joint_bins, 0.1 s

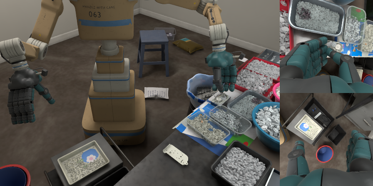R joints 36 25 92 37 -100 29, 647 -250 801, 34 23 -91, 92 -25 29, 156, tips 0 -96 181, 43 93 184, 14 93 184, -14 93 184, -43 93 184. L joints -2 77 100 61 -64 153, 499 609 793, 42 16 -89, 71 -67 22, 0, tips 0 10 180, 43 -7 183, 14 -7 183, -14 -7 183, -43 -7 183. Torso joints 399. Camera 1357 188 1457, -78 1 -63, 1 100 0

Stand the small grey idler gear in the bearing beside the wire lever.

128 128 128 128 128 128 255 128 128 128 128 128 128 128 128 128 128 128 128 128 128 128 125 132 130 130 131 130 0 128 128 128 128 128 128 128 128 128 128 128 128 128 128 128 128
